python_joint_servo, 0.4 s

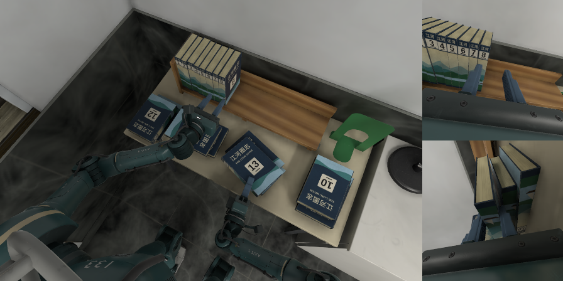R joints 52 28 -116 100 -45 -87 30, 467 -86 833, 99 9 -8, -8 0 -100, 24. L joints 36 27 -51 101 -22 -57 -114, 625 131 980, 98 0 -20, 0 -100 -1, 39. Torso joints 418. Base. Camera 262 -112 1695, 30 24 -92, 49 -87 -7
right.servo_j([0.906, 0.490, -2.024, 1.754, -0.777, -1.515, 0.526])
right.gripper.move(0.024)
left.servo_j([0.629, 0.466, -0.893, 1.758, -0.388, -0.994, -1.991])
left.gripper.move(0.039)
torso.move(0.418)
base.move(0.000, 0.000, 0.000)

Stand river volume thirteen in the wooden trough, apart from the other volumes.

right.servo_j([0.936, 0.507, -2.015, 1.800, -0.740, -1.509, 0.489])
right.gripper.move(0.000)
left.servo_j([0.629, 0.466, -0.893, 1.759, -0.388, -0.995, -1.991])
